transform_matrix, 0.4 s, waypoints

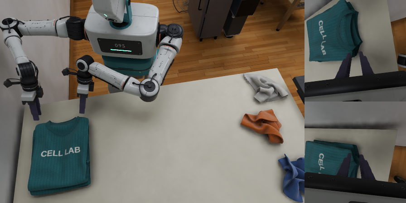R 452 -395 901, 44 -10 -89, -88 -25 -41, 28. L 391 -180 900, 46 -20 -86, -88 -25 -41, 28. Base. Camera 807 242 1871, -45 -7 -89, -12 99 -2
right matrix: 0.184 -0.877 0.444 0.452 -0.962 -0.254 -0.102 -0.395 0.202 -0.408 -0.890 0.901; gripper: 0.028
left matrix: 0.137 -0.876 0.462 0.391 -0.946 -0.254 -0.200 -0.180 0.293 -0.410 -0.864 0.900; gripper: 0.028
base: 0.000 0.000 0.000

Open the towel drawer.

right matrix: 0.190 -0.890 0.415 0.460 -0.959 -0.260 -0.117 -0.381 0.212 -0.376 -0.902 0.950
left matrix: 0.148 -0.893 0.425 0.398 -0.944 -0.255 -0.208 -0.167 0.294 -0.371 -0.881 0.950
base: 0.000 0.000 0.001
